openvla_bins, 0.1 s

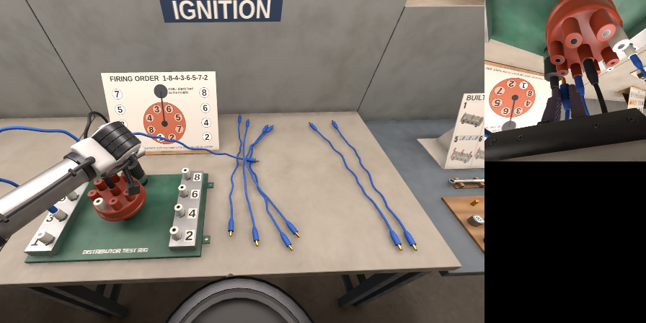R -337 8 602, -46 19 87, -68 55 -48, 15. Base. Head -2 47. Camera 633, 0 -68 -73

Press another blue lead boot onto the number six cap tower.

128 129 129 128 128 128 0 128 128 128 128 128
